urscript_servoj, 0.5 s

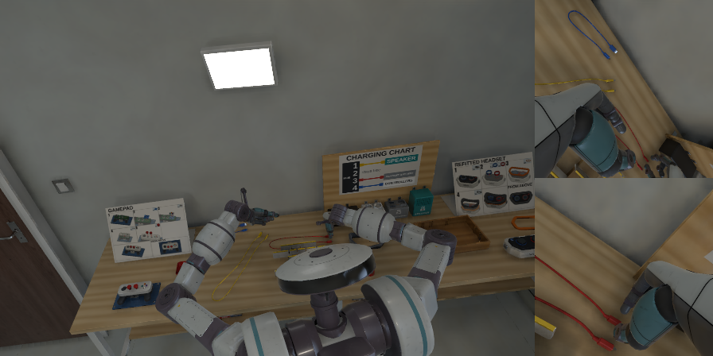R joints 90 52 -72 94 -138 64 -121, 843 -313 833, 1 0 -100, 98 -19 1, 9, tips 21 37 154, 23 79 155, 9 55 93. L joints 96 34 -61 91 76 -67 120, 850 -23 1035, 2 -92 -40, -54 -35 77, 19, tips 21 -31 153, 23 -85 155, 9 -54 93. Torso joints 431. Base. Camera -444 216 2186, 81 -15 -57, -26 -96 -12
servoj([1.5669, 0.9056, -1.2578, 1.6350, -2.4142, 1.1193, -2.1120]) # right
rq_move(235) # right
set_thumb([0.021, 0.037, 0.154]) # right
set_index([0.023, 0.079, 0.155]) # right
set_middle([0.009, 0.055, 0.093]) # right
servoj([1.6727, 0.5909, -1.0695, 1.5941, 1.3277, -1.1731, 2.0918]) # left
rq_move(215) # left
set_thumb([0.021, -0.031, 0.153]) # left
set_index([0.023, -0.085, 0.155]) # left
set_middle([0.009, -0.054, 0.093]) # left
set_torso([0.431])
set_base([0.000, 0.000, 0.0000])

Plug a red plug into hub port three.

servoj([1.5555, 0.9014, -1.2616, 1.6260, -2.4256, 1.1056, -2.1065]) # right
set_thumb([0.021, 0.037, 0.153]) # right
rq_move(214) # left
set_index([0.023, -0.086, 0.155]) # left
